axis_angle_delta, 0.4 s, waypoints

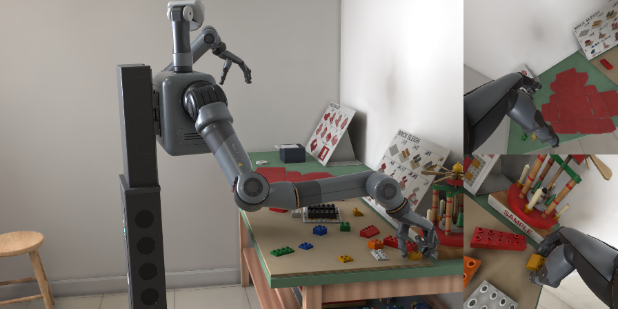R 583 -509 32, 0 0 -100, 99 -13 0, 43, tips 17 17 124, 26 77 125, 6 76 125, -13 40 66. L 363 486 447, 0 0 -100, -100 0 0, 96, tips 17 13 122, 29 -106 123, 6 -107 125, -18 -107 121. Base. Camera -284 -1769 629, 26 94 -21, 96 -27 -3

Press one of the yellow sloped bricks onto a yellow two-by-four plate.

right position: 0.0 0.0 -0.5; rotation: -0.72 -0.69 -0.08 0.1; gripper: 2.8; thumb: 0.0 0.7 0.0; index: 0.0 -0.8 0.0; middle: 0.0 -1.0 0.0; ring: 0.0 0.0 -0.1
left position: 0.0 0.0 0.0
base: 0.0 0.0 0.0
